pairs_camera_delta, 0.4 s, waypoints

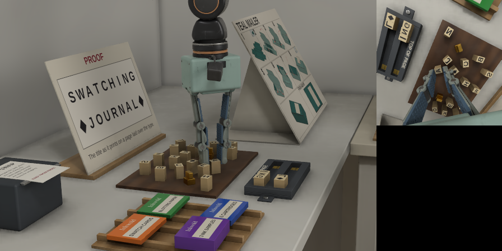R 46 51 1170, 3 97 24, -95 11 -30, 22. Camera 377, -3 -97 -24

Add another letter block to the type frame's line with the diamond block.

position x=+0 y=+0 z=+0 rotation rx=+0.0 ry=+0.0 rz=+0.1 grip=-11
